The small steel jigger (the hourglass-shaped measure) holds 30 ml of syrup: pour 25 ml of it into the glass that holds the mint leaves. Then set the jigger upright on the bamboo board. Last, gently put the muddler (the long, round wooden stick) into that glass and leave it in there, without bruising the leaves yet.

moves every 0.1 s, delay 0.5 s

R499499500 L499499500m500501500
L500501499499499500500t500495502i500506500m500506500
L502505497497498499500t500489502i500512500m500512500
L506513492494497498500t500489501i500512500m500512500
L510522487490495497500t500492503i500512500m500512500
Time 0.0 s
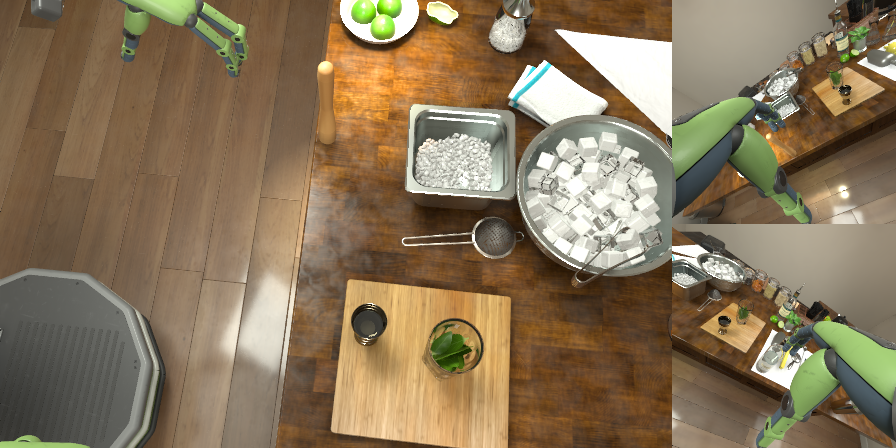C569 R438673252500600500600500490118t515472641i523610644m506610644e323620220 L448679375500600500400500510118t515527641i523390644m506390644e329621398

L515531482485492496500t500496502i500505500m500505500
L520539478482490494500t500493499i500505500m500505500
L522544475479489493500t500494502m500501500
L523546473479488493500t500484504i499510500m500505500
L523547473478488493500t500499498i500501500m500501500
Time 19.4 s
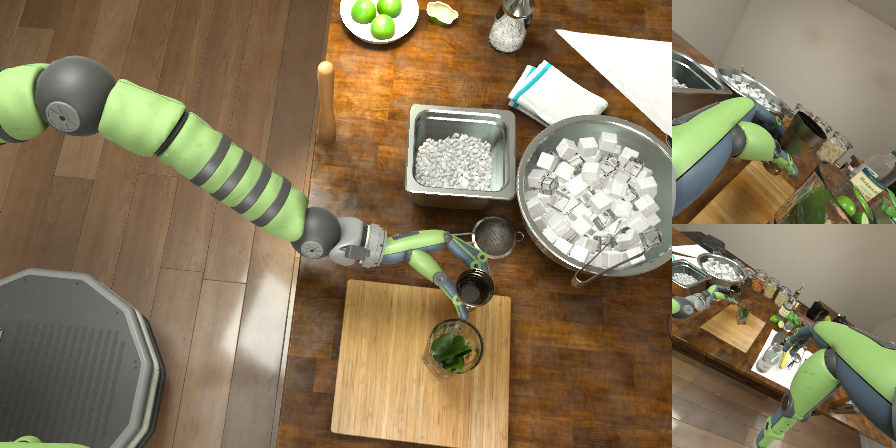C569 R438673252500600500600500490118t515472641i523610644m506610644e322620220 L547741311564532430424517437021t514476648i523445645m506436644e413688366

hold
hold
hold
Lt504476498
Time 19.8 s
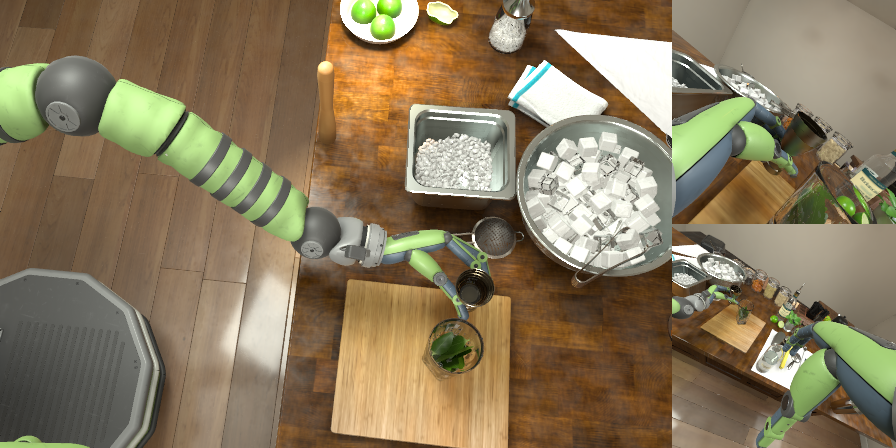C569 R438673252500600500600500490118t515472641i523610644m506610644e322620220 L547741311564532430424517437021t514476648i523445645m506436644e413688366

hold
hold
hold
hold
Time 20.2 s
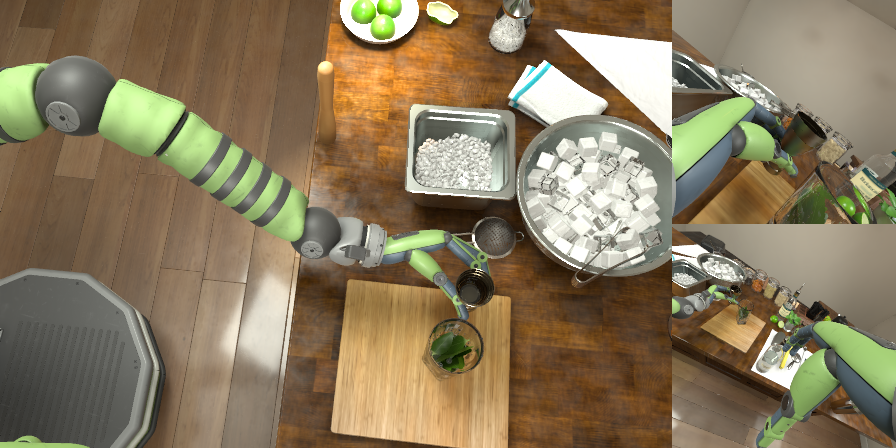C569 R438673252500600500600500490118t515472641i523610644m506610644e322620220 L547741311564532430424517437021t514476648i523445645m506436644e413688366

hold
hold
hold
hold
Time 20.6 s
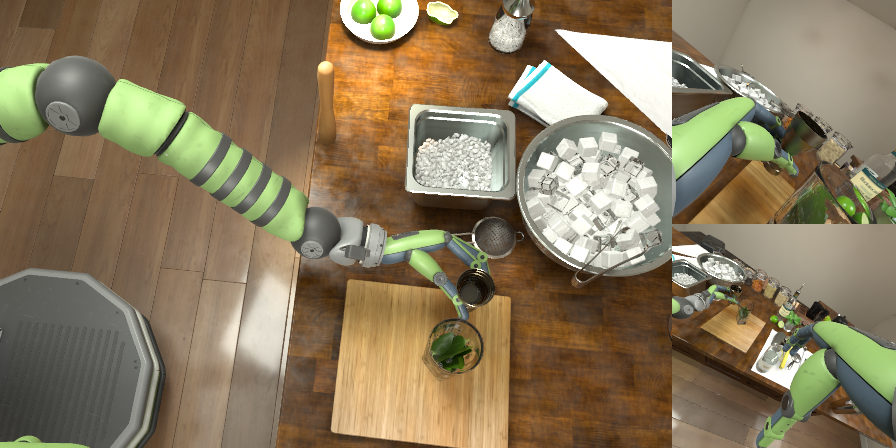C569 R438673252500600500600500490118t515472641i523610644m506610644e322620220 L547741311564532430424517437021t515476648i523445645m506436644e413688366

hold
hold
hold
hold
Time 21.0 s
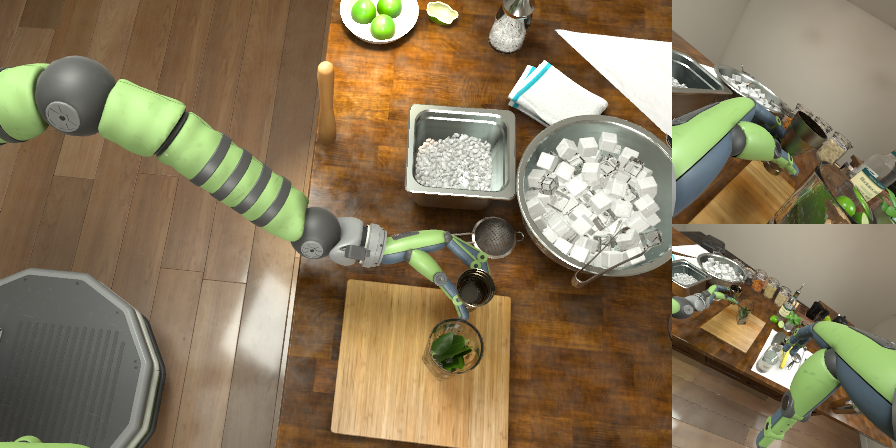C569 R438673252500600500600500490118t515472641i523610644m506610644e322620220 L547741311564532430424517437021t515476648i523445645m506436644e413688366

hold
hold
hold
hold
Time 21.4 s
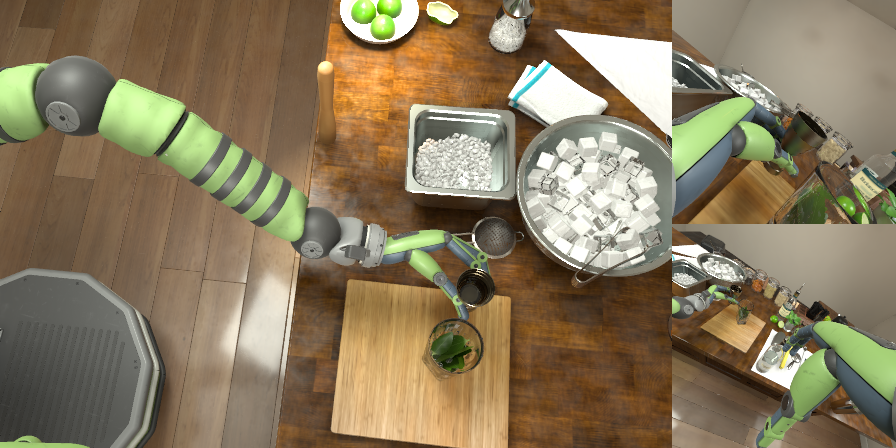C569 R438673252500600500600500490118t515472641i523610644m506610644e322620220 L547741311564532430424517437021t515476648i523445645m506436644e413688366

hold
hold
hold
hold
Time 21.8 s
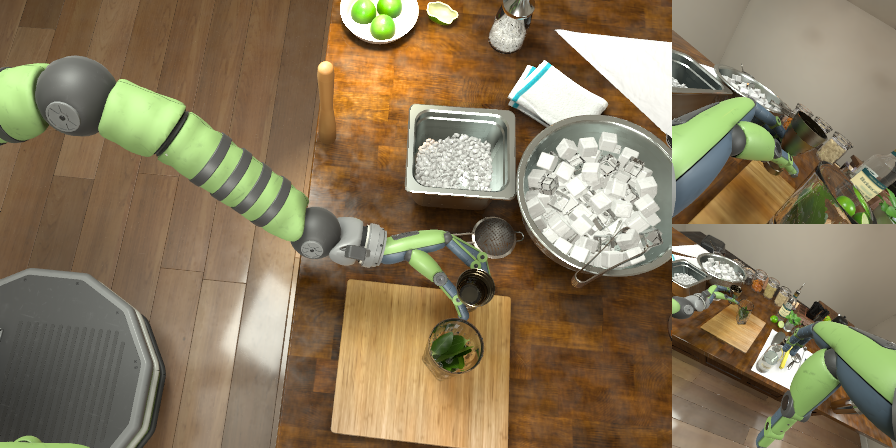C569 R438673252500600500600500490118t515472641i523610644m506610644e322620220 L547741311564532430424517437021t515476648i523445645m506436644e413688366

hold
hold
hold
hold
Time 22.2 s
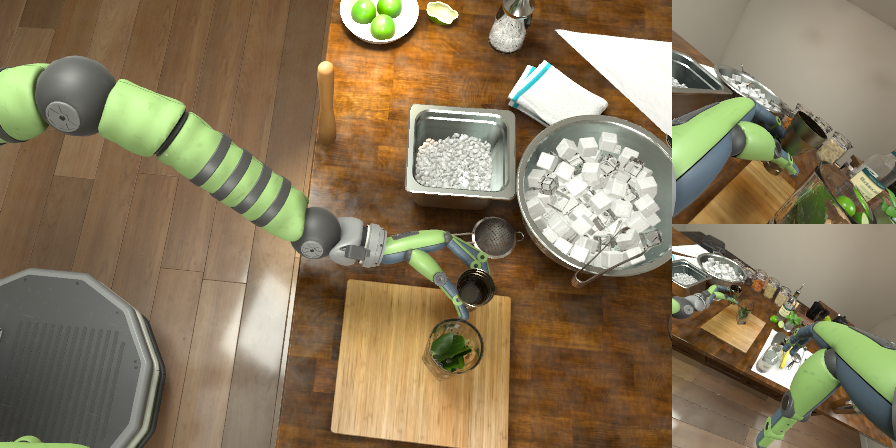C569 R438673252500600500600500490118t515472641i523610644m506610644e322620220 L547741311564532430424517437021t515476648i523445645m506436644e413688366

hold
hold
hold
hold
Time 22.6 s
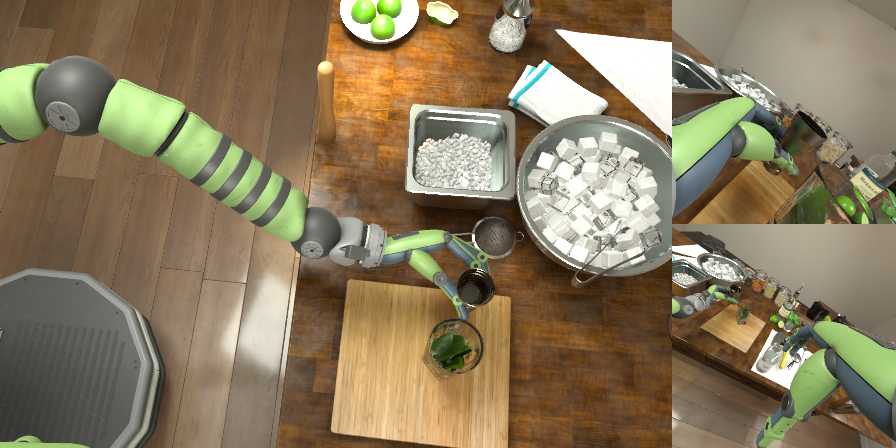C569 R438673252500600500600500490118t515472641i523610644m506610644e322620220 L547741311564532430424517437021t515476648i523445645m506436644e413688366

Lt502476498
hold
hold
hold
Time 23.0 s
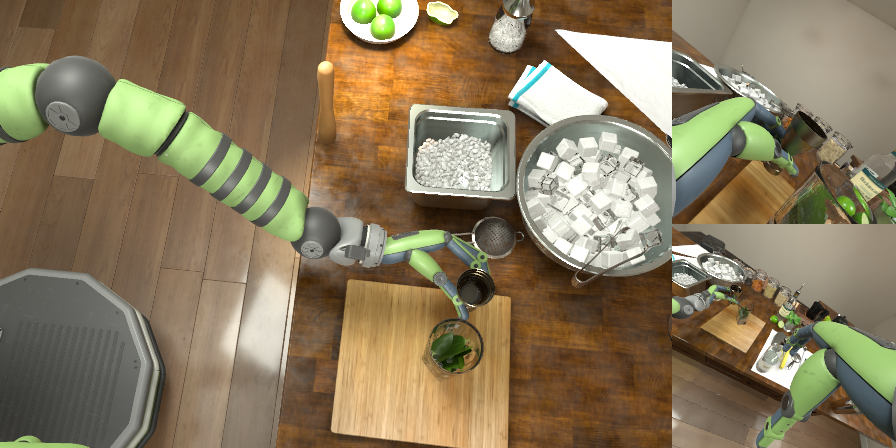C569 R438673252500600500600500490118t515472641i523610644m506610644e322620220 L547741311564532430424517437021t515476648i523445645m506436644e413688366

hold
hold
hold
hold
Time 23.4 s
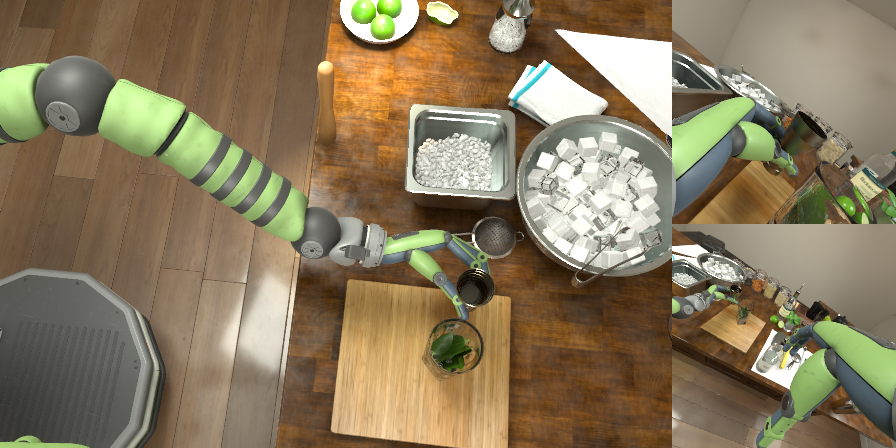C569 R438673252500600500600500490118t515472641i523610644m506610644e322620220 L547741311564532430424517437021t515476648i523445645m506436644e413688366

hold
hold
hold
hold
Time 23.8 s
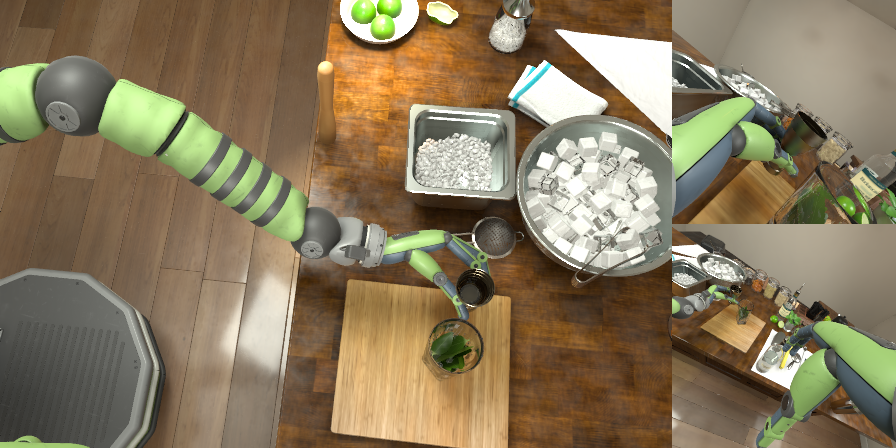C569 R438673252500600500600500490118t515472641i523610644m506610644e322620220 L547741311564532430424517437021t515476648i523445645m506436644e413688366

hold
hold
hold
hold
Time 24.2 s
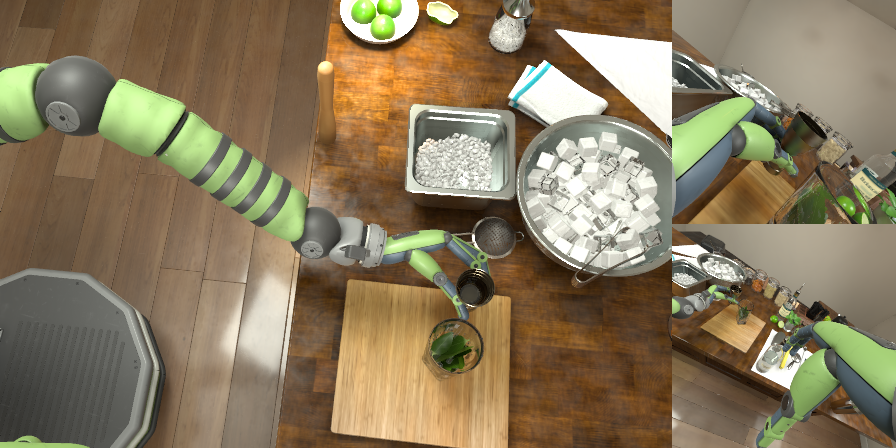C569 R438673252500600500600500490118t515472641i523610644m506610644e322620220 L547741311564532430424517437021t515476648i523445645m506436644e413688366

hold
hold
hold
hold
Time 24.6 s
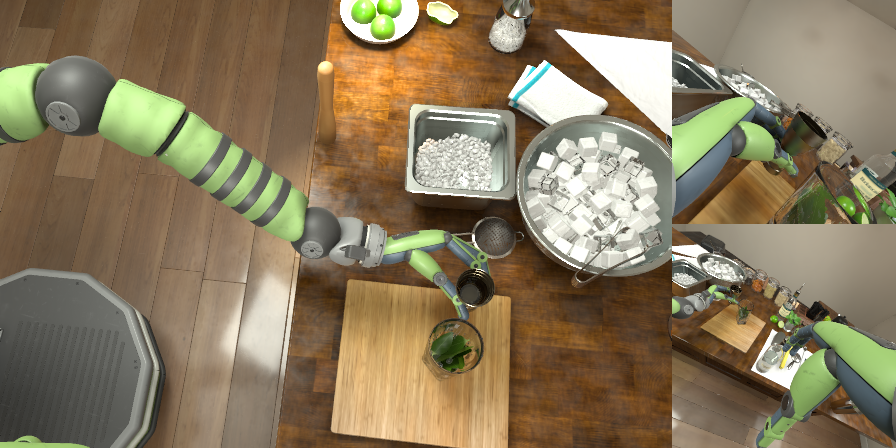C569 R438673252500600500600500490118t515472641i523610644m506610644e322620220 L547741311564532430424517437021t515476648i523445645m506436644e413688366

hold
hold
hold
hold
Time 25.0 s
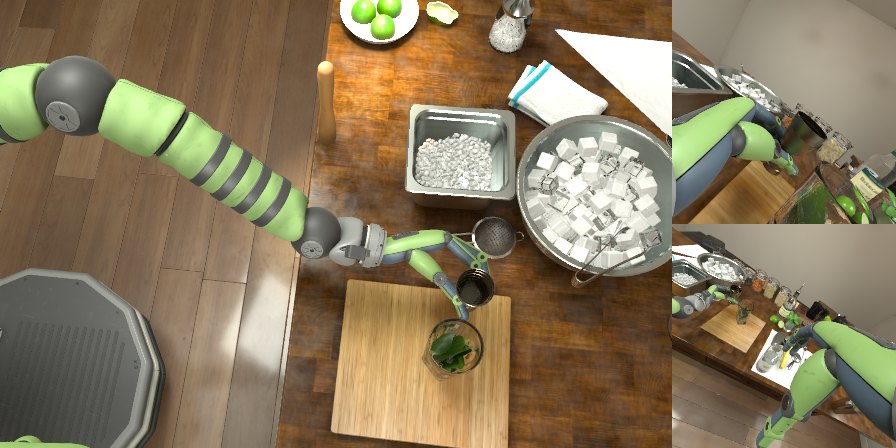C569 R438673252500600500600500490118t515472641i523610644m506610644e322620220 L547741311564532430424517437021t515476648i523445645m506436644e413688366

hold
hold
hold
hold
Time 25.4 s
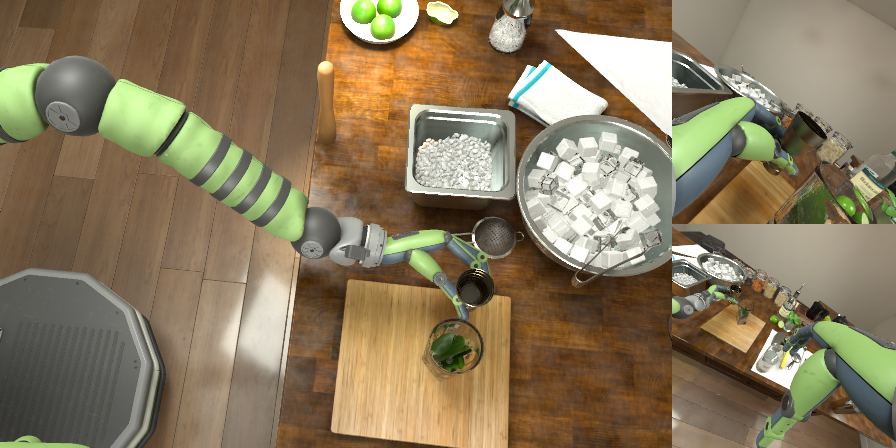C569 R438673252500600500600500490118t515472641i523610644m506610644e322620220 L547741311564532430424517437021t515476648i523445645m506436644e413688366

hold
hold
hold
hold
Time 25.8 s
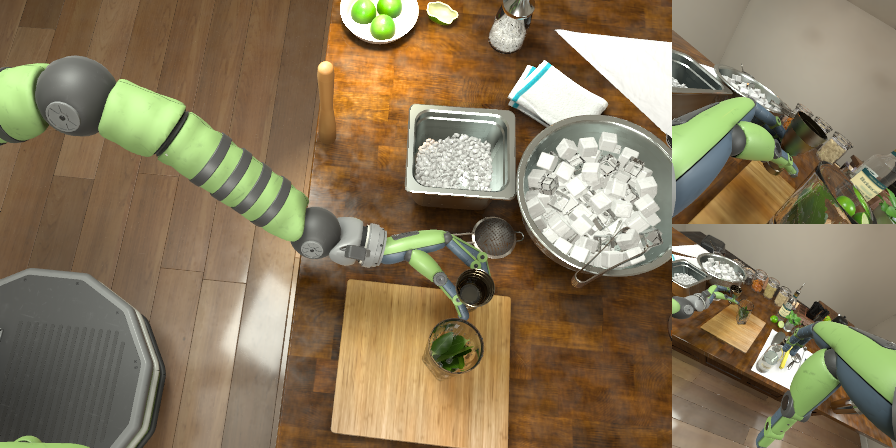C569 R438673252500600500600500490118t515472641i523610644m506610644e322620220 L547741311564532430424517437021t515476648i523445645m506436644e413688366

hold
hold
hold
hold
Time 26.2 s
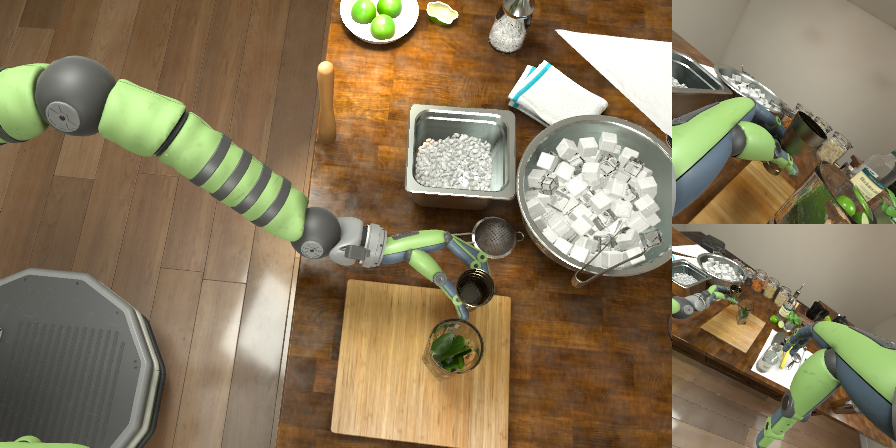C569 R438673252500600500600500490118t515472641i523610644m506610644e322620220 L547741311564532430424517437021t515476648i523445645m506436644e413688366

hold
hold
hold
hold
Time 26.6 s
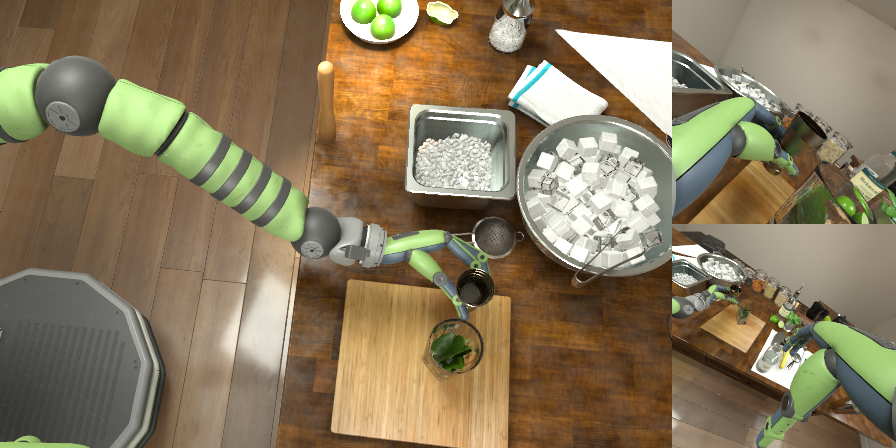C569 R438673252500600500600500490118t515472641i523610644m506610644e322620220 L547741311564532430424517437021t515476648i523445645m506436644e413688366

hold
hold
hold
hold
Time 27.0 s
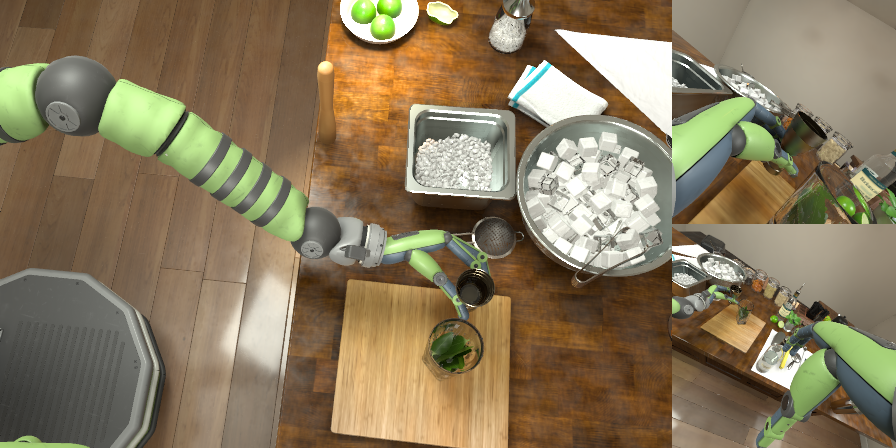C569 R438673252500600500600500490118t515472641i523610644m506610644e322620220 L547741311564532430424517437021t515476648i523445645m506436644e413688366

hold
hold
hold
hold
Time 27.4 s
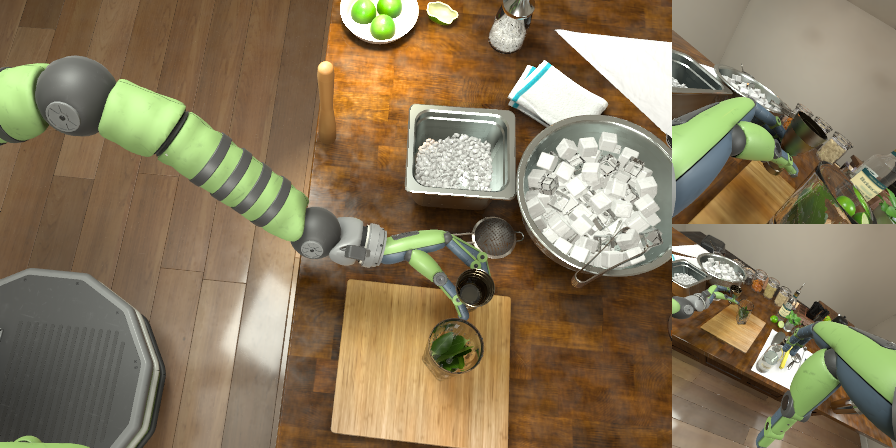C569 R438673252500600500600500490118t515472641i523610644m506610644e322620220 L547741311564532430424517437021t515476648i523445645m506436644e413688366

hold
hold
L493499501
L486500501
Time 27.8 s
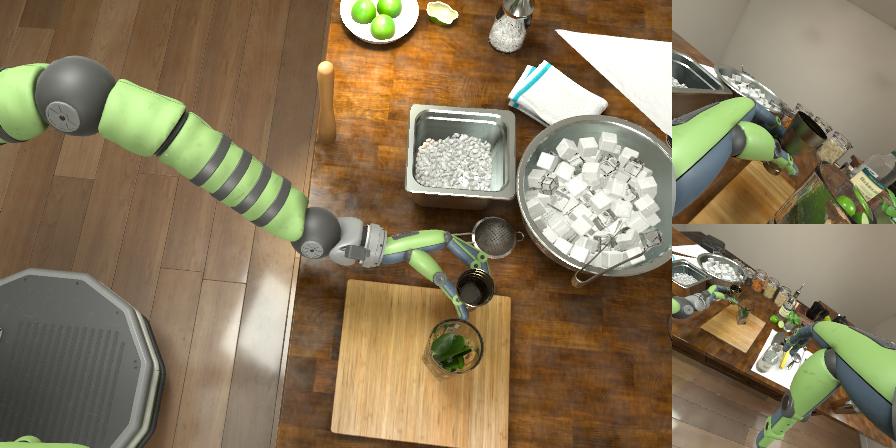C569 R438673252500600500600500490118t515472641i523610644m506610644e322620220 L547741311564532430424517437021t515476648i523445645m506436644e413688366

L472500502499499500500
L458501502498498501500
L445503502497497501500t502475497i497523490m499513495
L437503502497497501500e484461511
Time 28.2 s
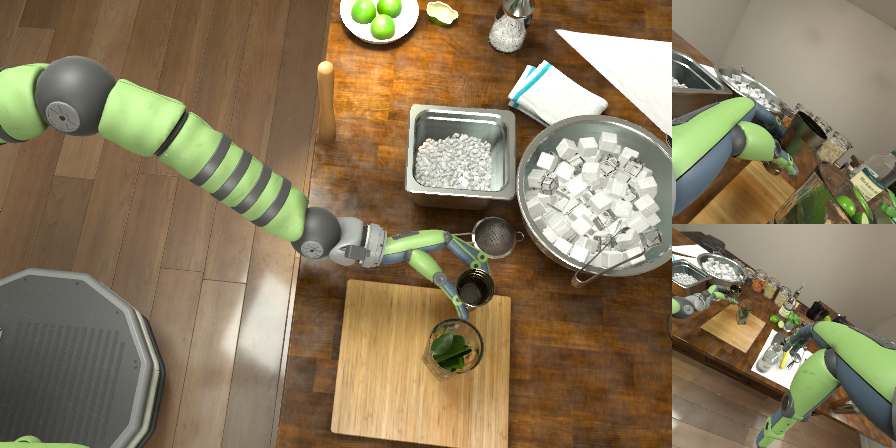C569 R438673252500600500600500490118t515472641i523610644m506610644e322620220 L547741311564532430424517437021t515476648i523445645m506436644e413688366

L433505498497497501500
L435505491497497502500t502473498i494523490m499515495
L446506474497497502500
L461506457497497502500
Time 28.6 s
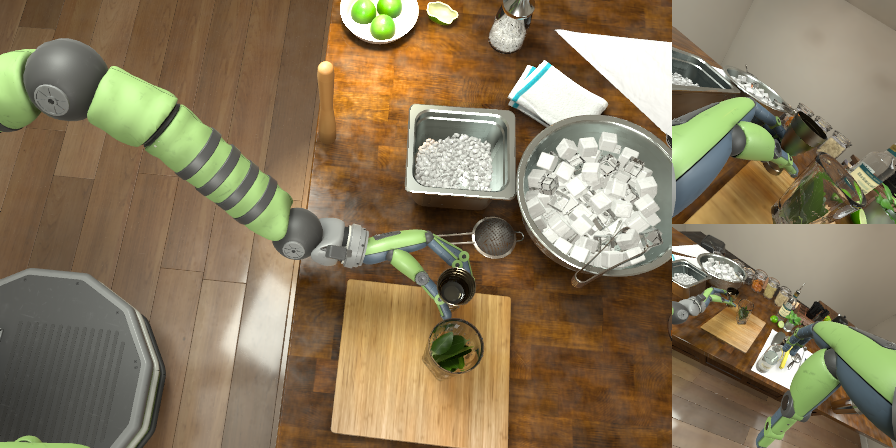C569 R438673252500600500600500490118t515472641i523610644m506610644e322620220 L539741312565531431425516436021t515476648i523445645m506436644e411682369

L476506442
L487507435499498501500
L493511434
L495517438
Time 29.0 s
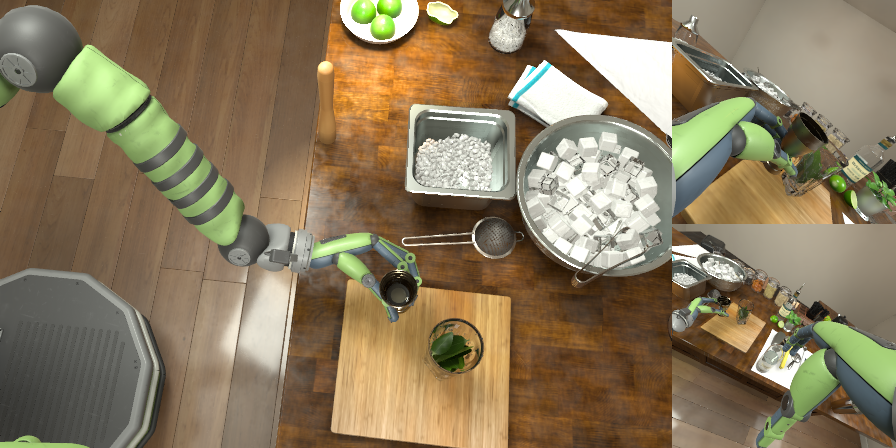C569 R438673252500600500600500490118t515472641i523610644m506610644e322620220 L517743310568529433427512432020t513476648i523445645m506436646e405668371

L496526451
L497533467
L498531483
L498526493
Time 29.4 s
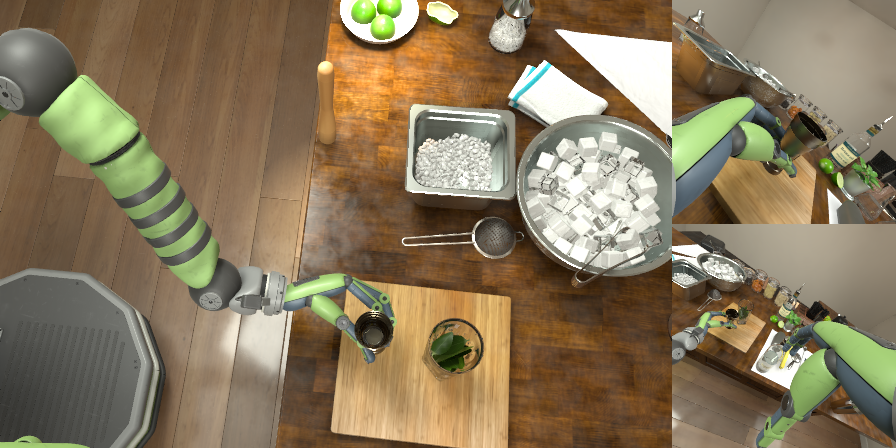C569 R438673252500600500600500490118t515472641i523610644m506610644e322620220 L512745294569529433429510431020t513475648i522445646m506436646e406669363

L499518498
L499513500
hold
L499503501
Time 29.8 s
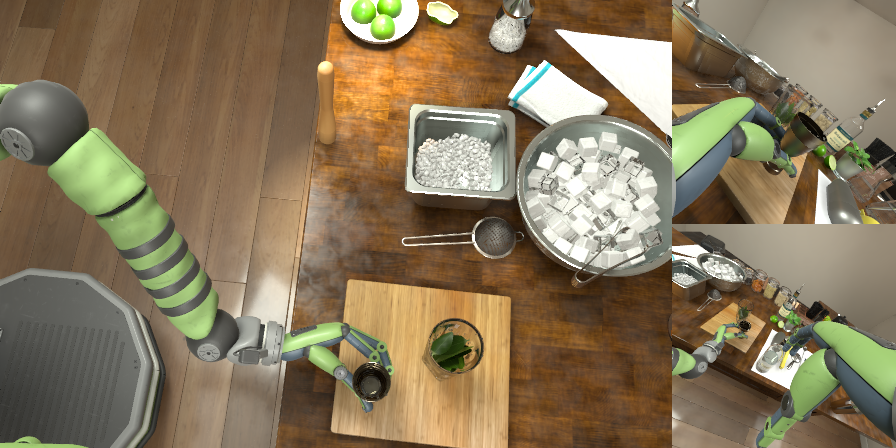C569 R438673252500600500600500490118t515472641i523610644m506610644e322620220 L511754279569529434429510430020t513475648i522445646m506436646e408677351

hold
hold
hold
hold
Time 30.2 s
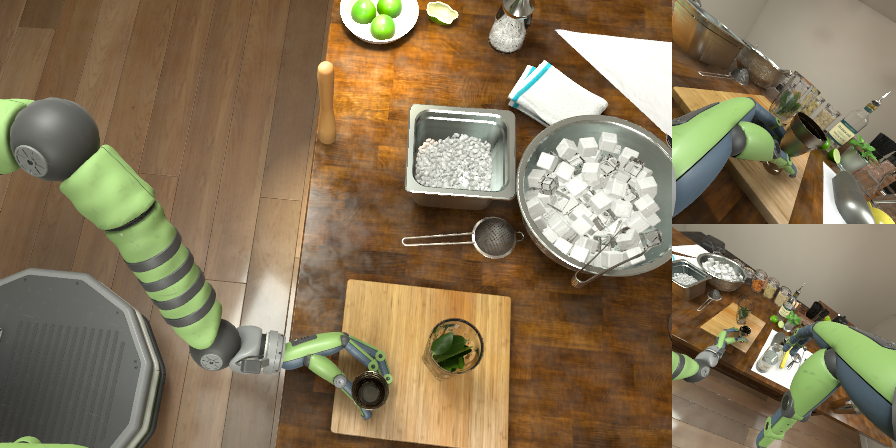C569 R438673252500600500600500490118t515472641i523610644m506610644e322620220 L511760277569529434429510430020t513475648i522445646m506436646e410684348

hold
Lt501475497i497524489m500515494
hold
hold
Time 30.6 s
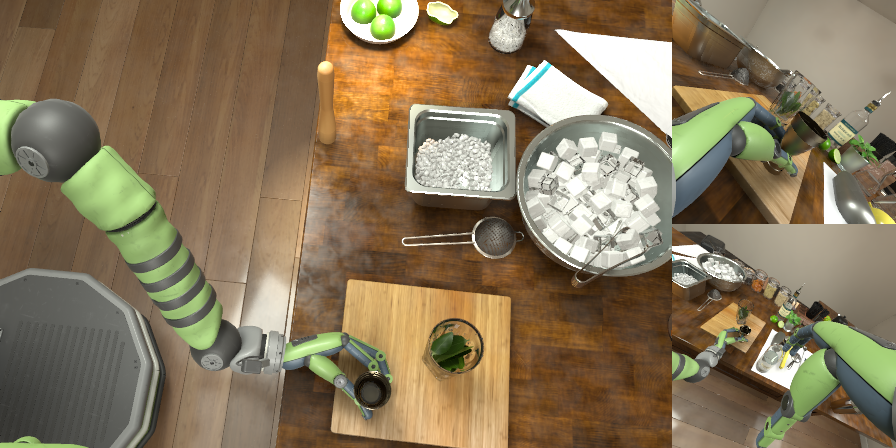C569 R438673252500600500600500490118t515472641i523610644m506610644e322620220 L511760277569529434429510430019t514475648i522445646m506436646e410684348

hold
hold
hold
hold
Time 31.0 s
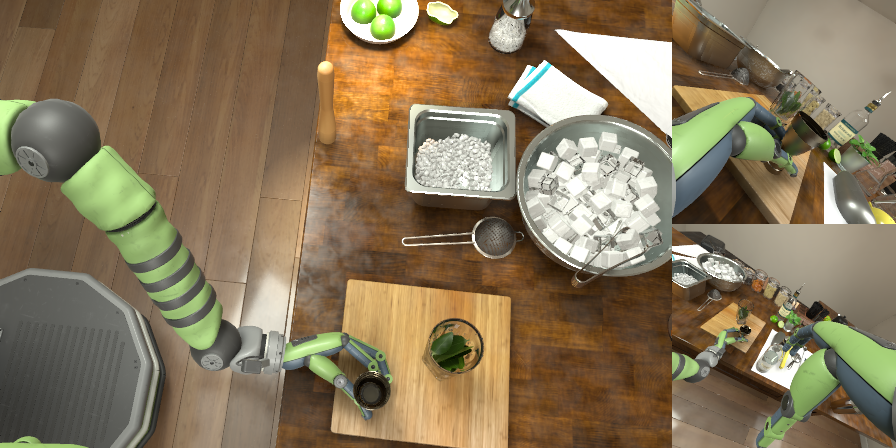C569 R438673252500600500600500490118t515472641i523610644m506610644e322620220 L511760277569529434429510430020t514476648i524446646m507435646e410684348

hold
hold
hold
hold
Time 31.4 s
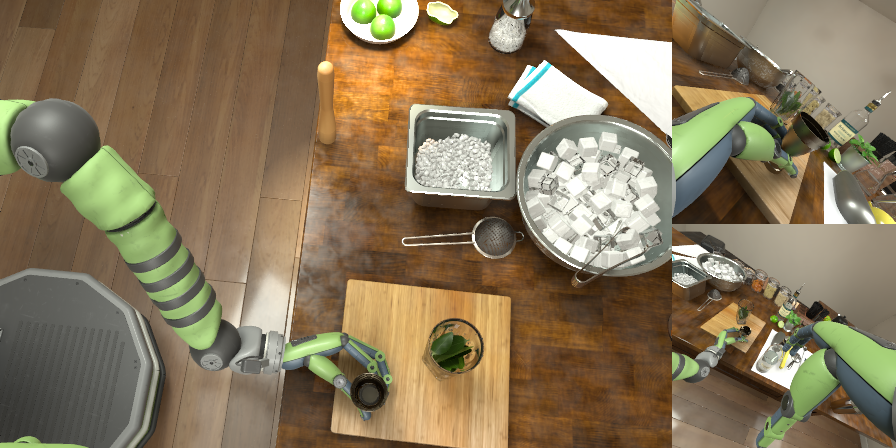C569 R438673252500600500600500490118t515472641i523610644m506610644e322620220 L511760277569529434429510430021t514477648i525446646m508435646e410684348

Lt501481499i495516493m499511496
Lt500495500i499505498m500503499
Lt500501500i501500500m500499500
Lt500502500i501499500m500499500
